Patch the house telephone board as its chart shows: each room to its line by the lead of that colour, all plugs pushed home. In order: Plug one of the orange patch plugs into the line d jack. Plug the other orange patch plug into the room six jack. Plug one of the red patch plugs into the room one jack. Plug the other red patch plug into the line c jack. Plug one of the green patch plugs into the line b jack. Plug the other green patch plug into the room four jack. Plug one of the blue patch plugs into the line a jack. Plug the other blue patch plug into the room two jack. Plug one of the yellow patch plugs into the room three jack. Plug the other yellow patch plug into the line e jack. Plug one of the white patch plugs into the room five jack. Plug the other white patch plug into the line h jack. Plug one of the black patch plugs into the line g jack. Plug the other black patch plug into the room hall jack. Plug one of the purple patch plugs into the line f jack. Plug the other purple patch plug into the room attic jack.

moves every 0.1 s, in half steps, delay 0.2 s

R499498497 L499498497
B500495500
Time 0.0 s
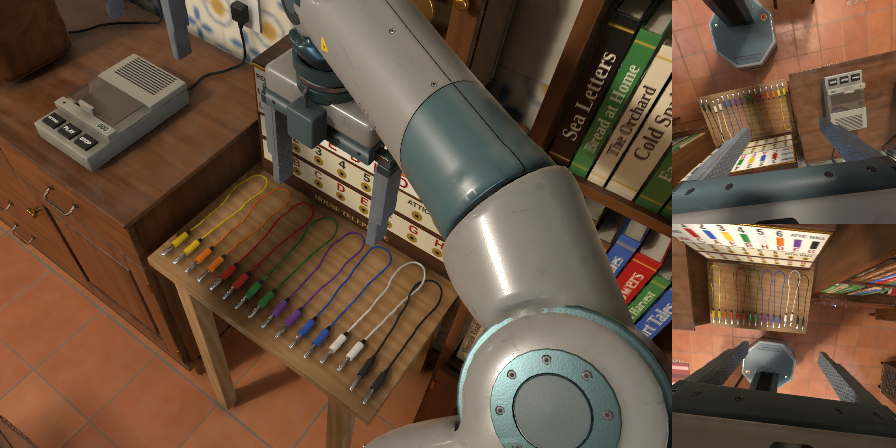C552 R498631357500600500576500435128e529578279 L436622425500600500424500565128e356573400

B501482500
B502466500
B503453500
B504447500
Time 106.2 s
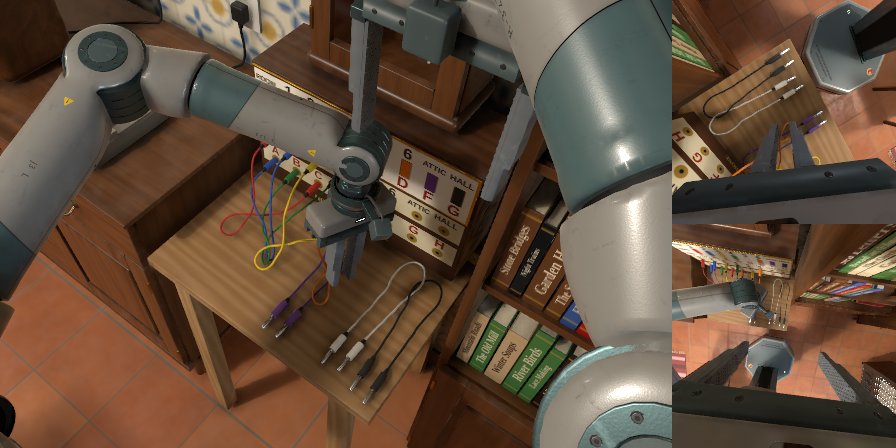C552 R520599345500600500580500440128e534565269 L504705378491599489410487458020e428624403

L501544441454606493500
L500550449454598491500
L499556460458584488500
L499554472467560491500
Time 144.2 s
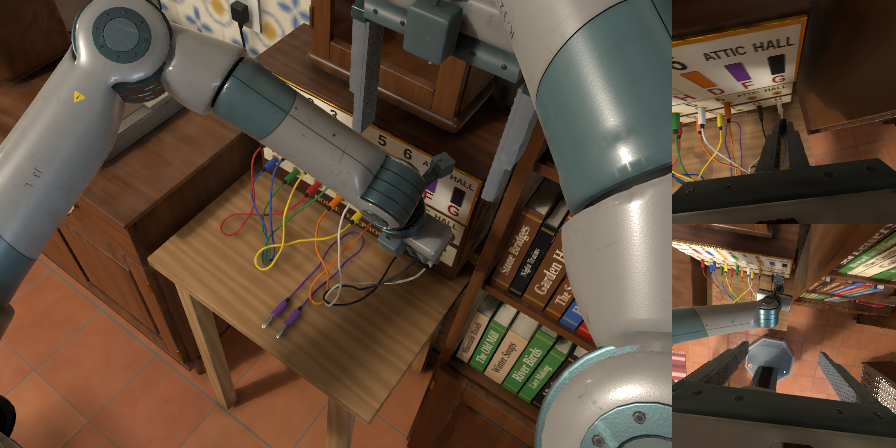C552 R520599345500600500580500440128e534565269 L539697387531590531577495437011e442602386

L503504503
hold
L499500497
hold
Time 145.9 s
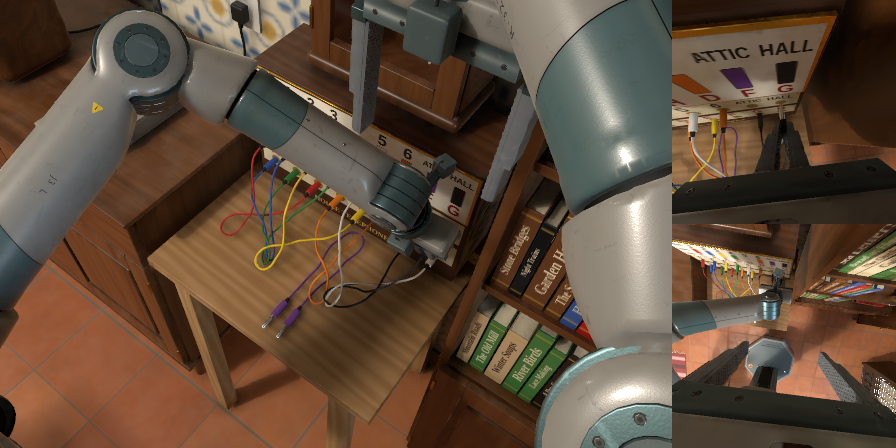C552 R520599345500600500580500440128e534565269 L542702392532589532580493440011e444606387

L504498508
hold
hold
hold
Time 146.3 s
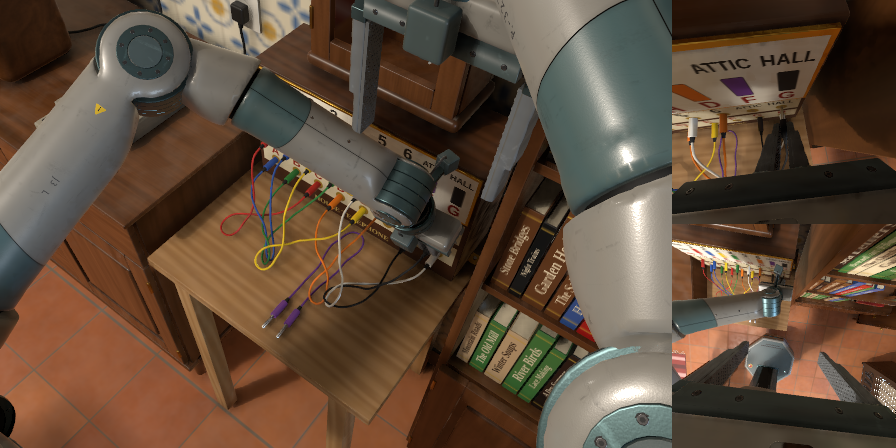C552 R520599345500600500580500440128e534565269 L543702393532589532579493440011e445606387

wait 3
L498496499
hold
hold
L505496510
L513494519
L518494529
L521494532503498499500
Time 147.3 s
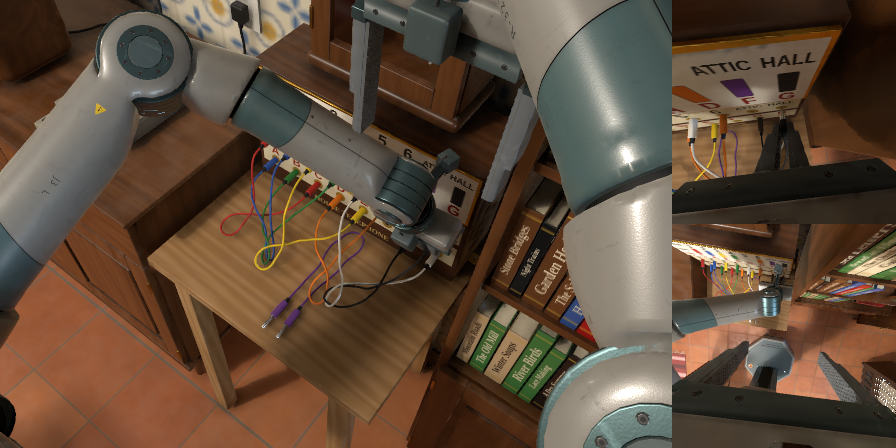C552 R520599345500600500580500440128e534565269 L543702394532589532579493440011e445607387

L523496533
L523496533
L520496530
hold
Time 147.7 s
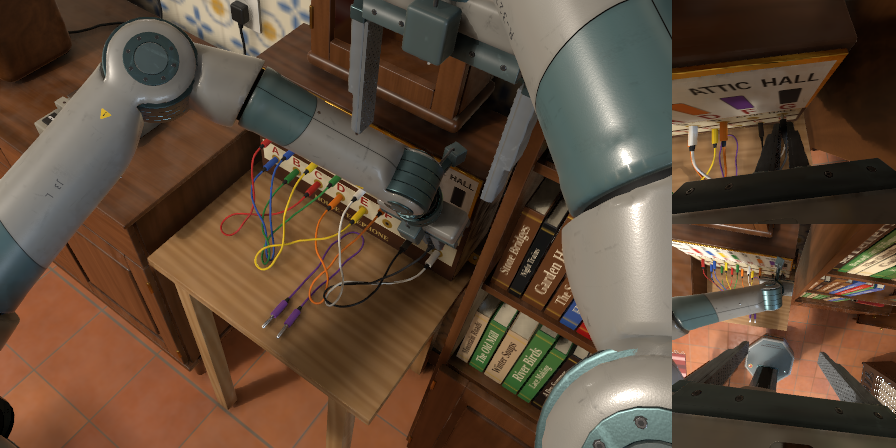C552 R520599345500600500580500440128e534565269 L546701396531590531580493440011e447609387

L509496518
hold
hold
L503496509
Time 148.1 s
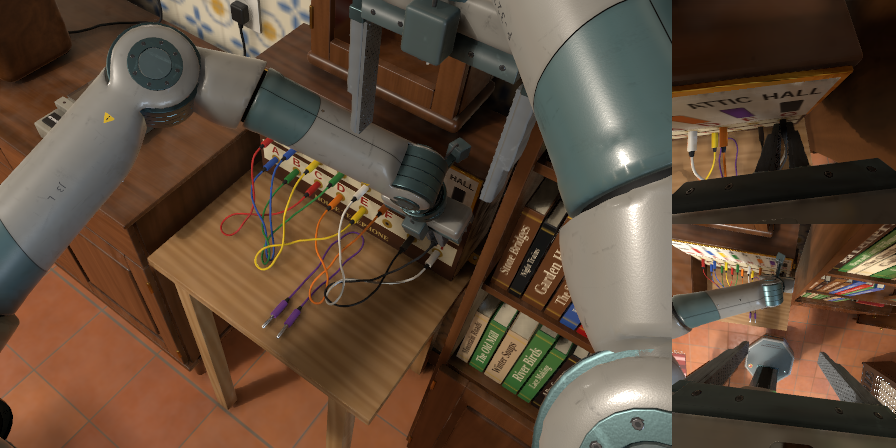C552 R520599345500600500580500440128e534565269 L547701398531590531580493440011e447611387

L499496504504500495510
L497496503503500497508
L497496503503500497500
hold
hold
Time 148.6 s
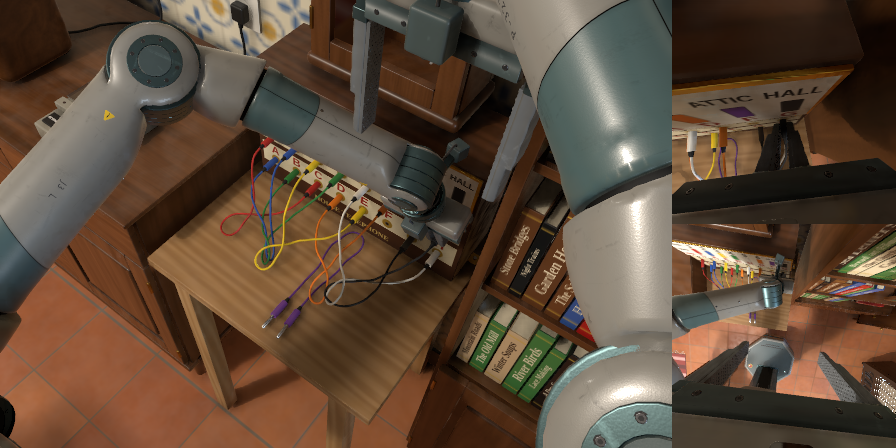C552 R520599345500600500580500440128e534565269 L547702398531590531580493440011e447610388

hold
L497494495
L485476487
L470458477501504503500
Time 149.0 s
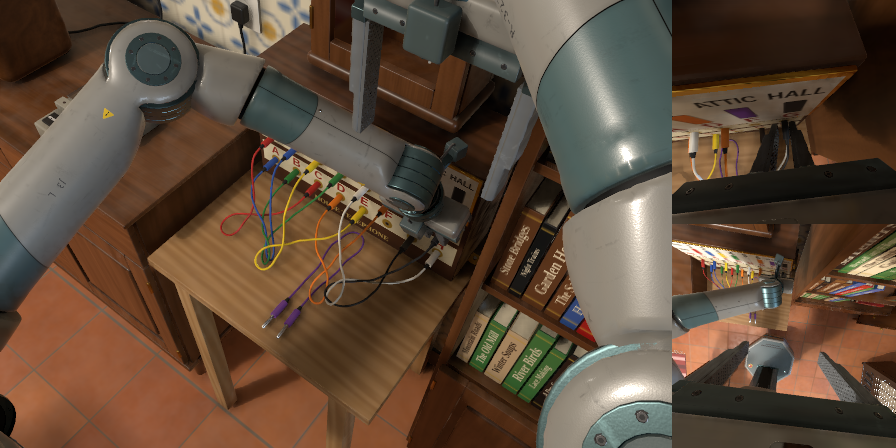C552 R520599345500600500580500440128e534565269 L547701399532589532580493440019e446609388

L442450464502524513500
L420456454504550527500
L408478453504578539500e449480521
L408496454504596546500
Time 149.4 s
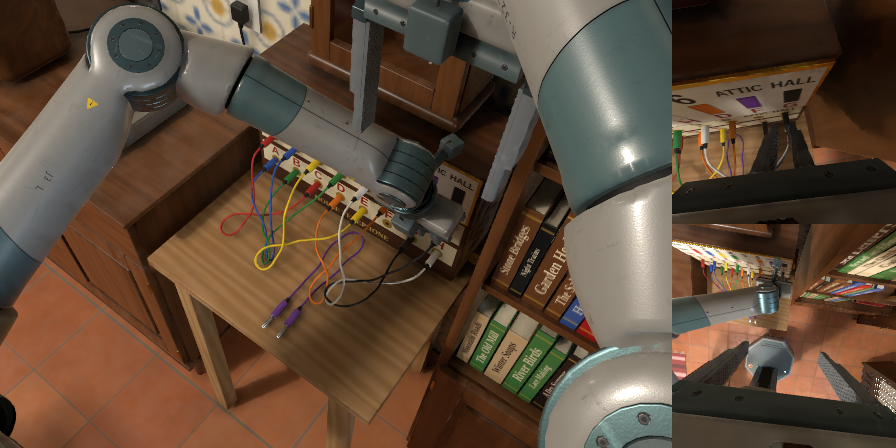C552 R520599345500600500580500440128e534565268 L541696395531590531576496435019e443605388

L410514460501606547500
L416522461497612546500
L421526465495614540500
L422528468492614537500
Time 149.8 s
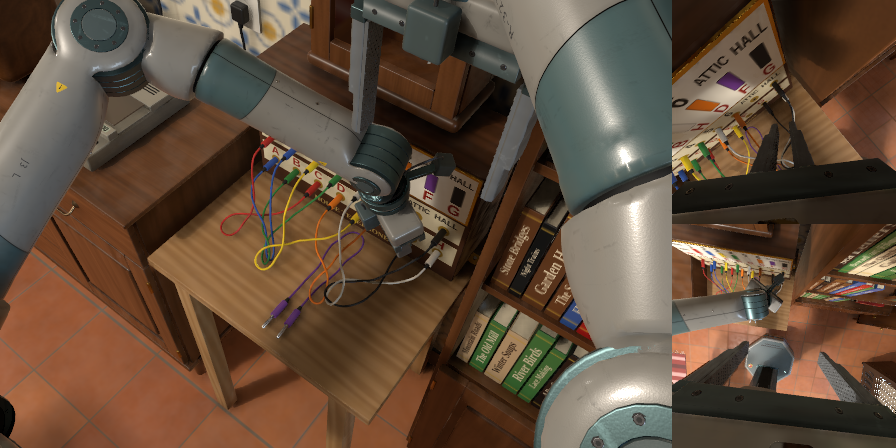C552 R520599345500600500580500440128e534565269 L527695388522596519532512406019e434602391

L423528472487614532500
L424528475484616528500e477552532
L425528477479616525500
L425528479477616520500
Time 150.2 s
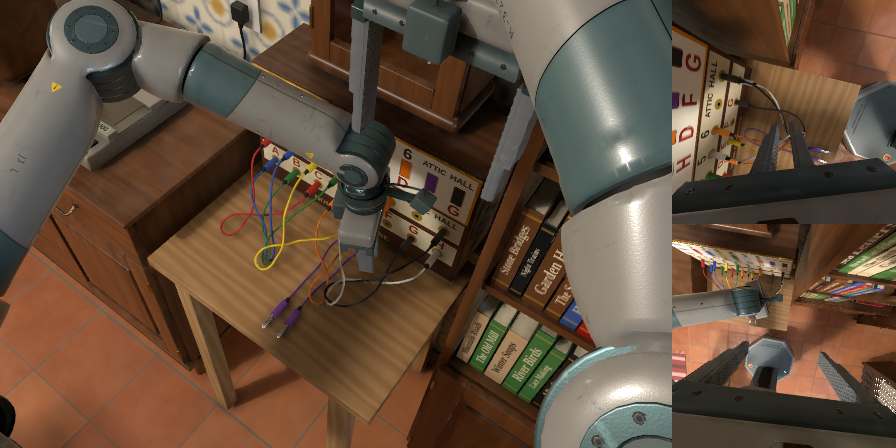C552 R520599345500600500580500440128e534565269 L513700383508600503460506409019e427612399

L423526483472616514500
L420526486469616511500
L417528489466616506500e467568529
L416530493463614503500e466568527
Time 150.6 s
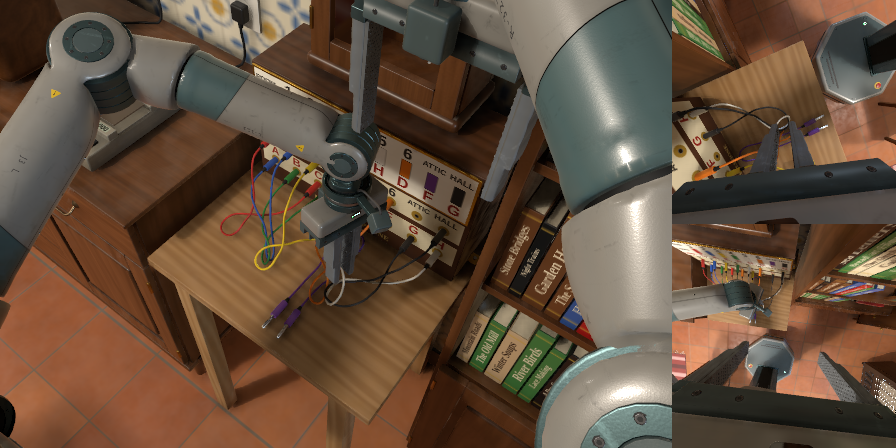C552 R520599345500600500580500440128e534565269 L502704380497599490417492445019e424618403

L415536497458612499500e466572525
L416542499455610496500e467578523
L422552499456600492500
L435558499459586491500
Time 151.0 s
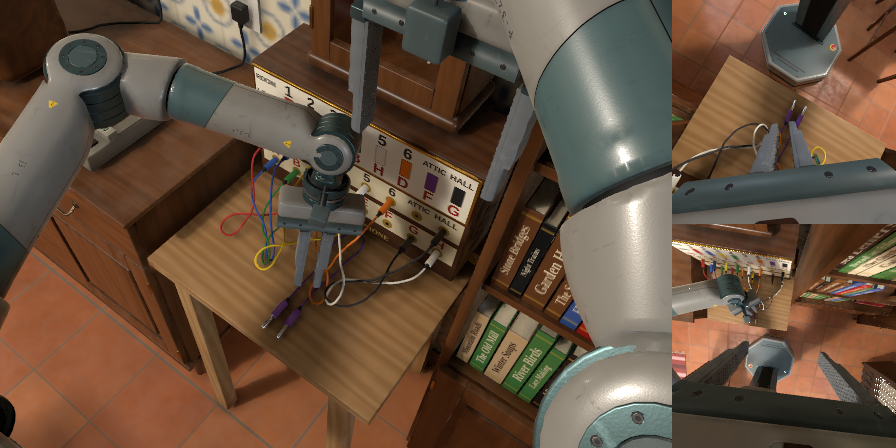C552 R520599345500600500580500440128e534565269 L489710379484595475401486509019e417629408

L454558499469562492500
L473550499479540493500
L485534499491522497500
hold
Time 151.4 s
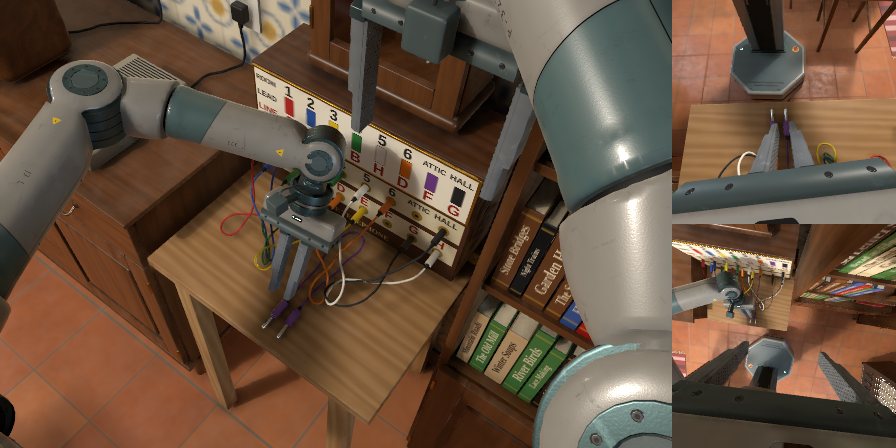C552 R520599345500600500580500440128e534565269 L478720380474589463417499555019e412644411

hold
hold
hold
hold
L501498498
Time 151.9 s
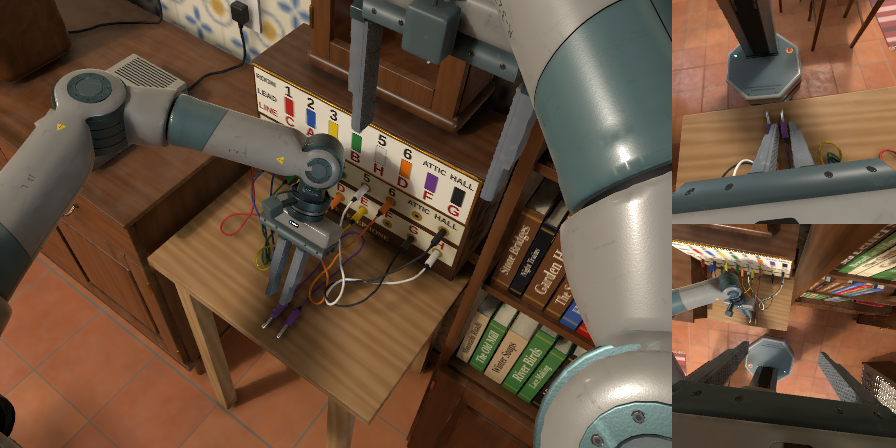C552 R520599345500600500580500440128e534565269 L478722380473589463419500559019e412646411

L503498497
hold
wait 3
L497518497
L495536496500498500500
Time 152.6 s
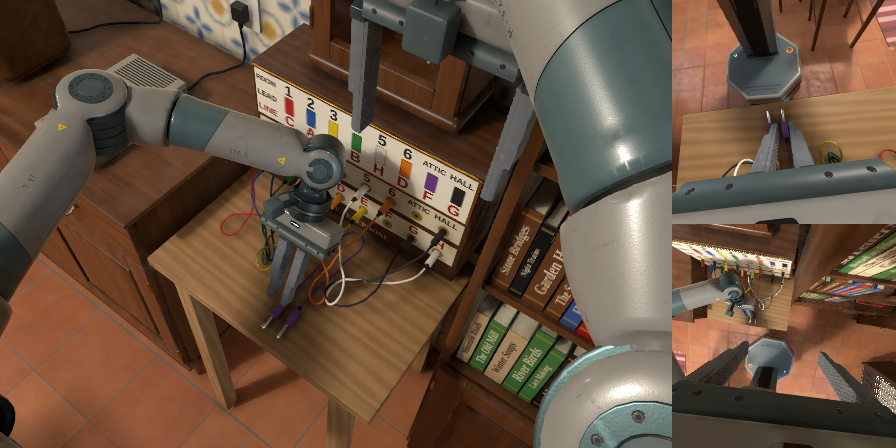C552 R520599345500600500580500440128e534565269 L478722379473589463419500559019e413646411

L495548496
L497546497
L499534497e507518498
L501524498e507510498
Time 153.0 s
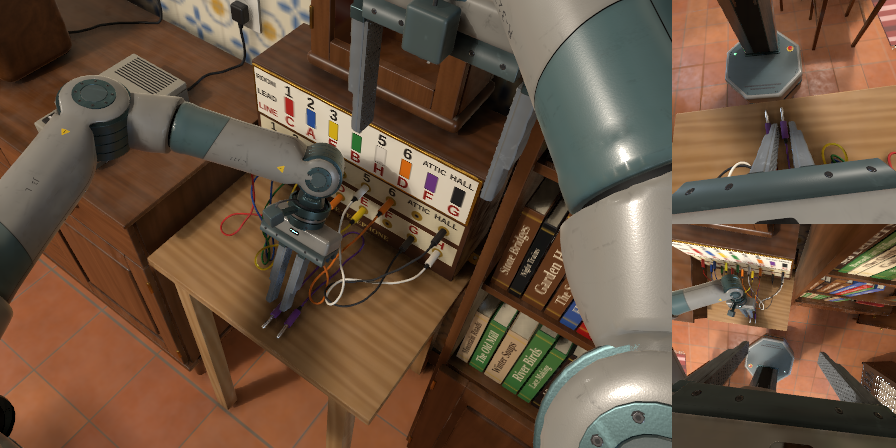C552 R520599345500600500580500440128e534565269 L478729379473589463419500558019e413650411

L501512498
hold
hold
L499500497500500500481
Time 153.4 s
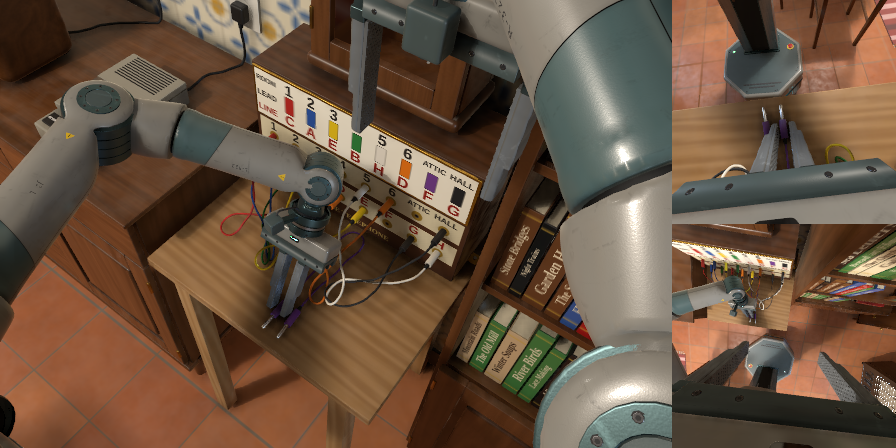C552 R520599345500600500580500440128e534565269 L478732379473589463419500558019e413651411

hold
hold
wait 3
L501474498502498501500
L500446500508490503500
